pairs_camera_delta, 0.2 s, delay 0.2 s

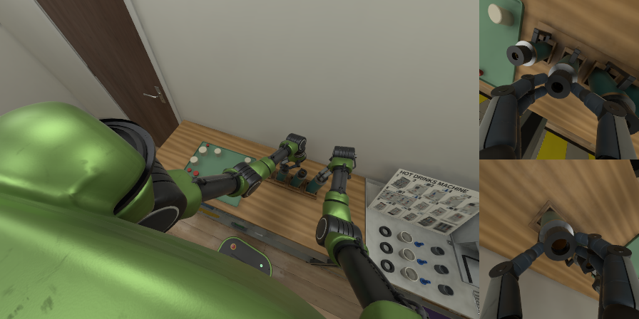R 471 93 888, -16 59 79, -89 26 -38, 44, tips 0 -30 144, 12 31 146, -12 32 146. L 282 44 960, -24 51 83, 97 19 17, 34, tips 0 25 144, 12 -25 146, -12 -26 146. Base. Head 31 58. Camera 1020, 0 -53 -85

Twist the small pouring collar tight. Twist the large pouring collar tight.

R: position x=+0 y=+4 z=+7 rotation rx=+0.0 ry=+0.3 rz=+0.4 grip=-17 thumb thumb_x=+0 thumb_y=+10 thumb_z=-2 index index_x=+0 index_y=-10 index_z=-2 middle middle_x=+0 middle_y=-11 middle_z=-2 | L: position x=-1 y=+5 z=+6 rotation rx=+0.1 ry=+0.2 rz=+0.2 grip=-17 thumb thumb_x=+0 thumb_y=-20 thumb_z=-6 index index_x=+0 index_y=+16 index_z=-4 middle middle_x=+0 middle_y=+17 middle_z=-4 | base forward=+0 left=+0 turn_left=+0.0 | head pan=-0.1 tilt=+0.0
